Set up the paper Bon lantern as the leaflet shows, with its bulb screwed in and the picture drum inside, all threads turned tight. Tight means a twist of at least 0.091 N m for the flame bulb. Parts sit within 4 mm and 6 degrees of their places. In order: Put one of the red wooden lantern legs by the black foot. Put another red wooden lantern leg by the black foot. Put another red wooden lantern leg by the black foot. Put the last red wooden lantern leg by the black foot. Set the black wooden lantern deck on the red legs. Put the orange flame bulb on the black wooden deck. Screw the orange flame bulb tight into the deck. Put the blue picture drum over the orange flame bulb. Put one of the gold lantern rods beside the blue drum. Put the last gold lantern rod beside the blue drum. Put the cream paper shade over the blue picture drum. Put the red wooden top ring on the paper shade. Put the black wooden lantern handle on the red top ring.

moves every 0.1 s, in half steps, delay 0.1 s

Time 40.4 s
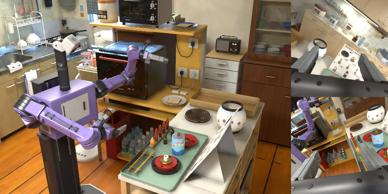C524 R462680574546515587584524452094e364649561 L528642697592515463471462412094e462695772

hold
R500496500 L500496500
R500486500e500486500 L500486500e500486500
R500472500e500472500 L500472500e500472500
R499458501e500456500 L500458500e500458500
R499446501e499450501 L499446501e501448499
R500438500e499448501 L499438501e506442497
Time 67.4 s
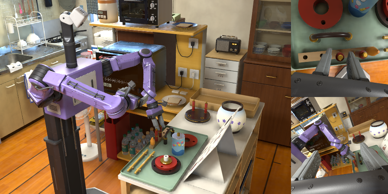C524 R488642573537515592589524460094e391611550 L518732647530591471431500428037e496648740

hold
hold
hold
L499500501500500500463
hold
hold
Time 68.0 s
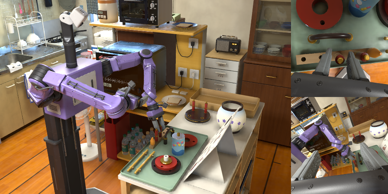C524 R488642573537515592589524460094e391611550 L519734647531591471431500428037e497648738

L500500500
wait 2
L500484500
L500464500
L507434504500498500500
L518414513500494500500
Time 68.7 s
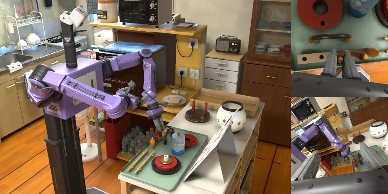C524 R488642573537515592589524460094e391611550 L519732647530591471431500428018e496647739

L541412532500486500500
L566426549500480500500
L590456568500472500500
L603486577500468500500
L607506581503466500500
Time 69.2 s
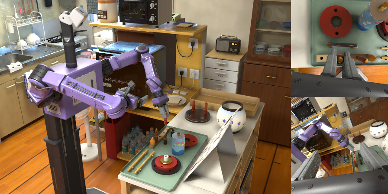C524 R488642573537515592589524460094e391611550 L529715655534590474440499420018e491644748

L607514581503466500500
L606516580501466499500
L606518583501466499500
L606518583501466499500
L606516583501468499500
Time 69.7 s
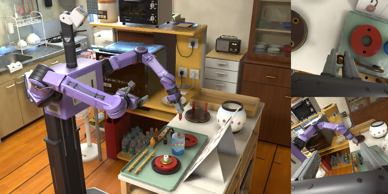C524 R488642573537515592589524460094e391611550 L554717673539591484463500407018e489647751

L607516581500468497500
L606516580500468497500
L602516578501468499500
L594514572501470499500
L582516561501474499500
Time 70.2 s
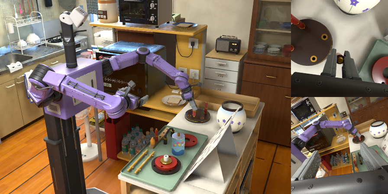C524 R488642573537516592589524460094e391611550 L578721692542591495487500401018e493647746

L565518548499478499500
L540524531
L521524516500494497500
L507518504501498499500
hold
